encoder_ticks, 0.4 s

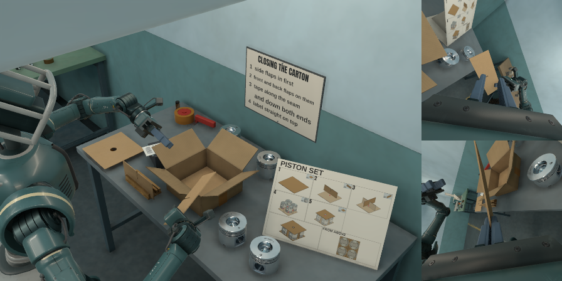R joints 25 58 -24 113 -68 58 1, 435 -157 292, 20 88 -42, 51 -46 -73, 2. L joints 67 51 -54 120 -96 47 50, 473 50 418, 42 -81 -42, -44 -58 68, 27. Torso joints 450. Base. Camera 166 -1094 1228, 31 77 -56, 92 -39 -2
2328,2703,1771,3330,1274,2713,2056,2,2808,2627,1433,3416,959,2584,2619,27,450,0,0,2048

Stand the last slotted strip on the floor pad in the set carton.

2399,2737,1754,3326,1232,2830,1957,0,2727,2802,1444,3436,1142,2589,2249,27,451,0,0,2048
